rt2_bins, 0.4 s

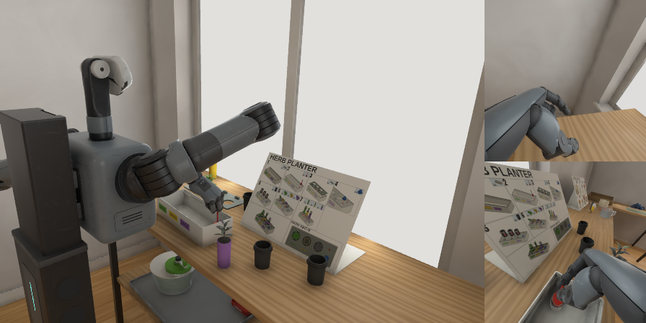R 395 -92 108, 40 14 -91, 3 -99 -14, 0, tips 16 35 124, 24 51 125, 6 44 70, -13 41 62. L 392 548 106, 74 -9 -67, -8 -100 5, 29, tips 17 -15 123, 26 -77 125, 6 -44 75, -13 -40 67. Camera -349 -885 616, 71 65 -29, 68 -73 3

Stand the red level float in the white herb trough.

0 128 128 121 128 128 128 254 128 128 128 128 128 128 128 128 128 128 128 128 128 128 128 128 128 128 178 128 128 128 128 128 128 128 128 128 128 128 128
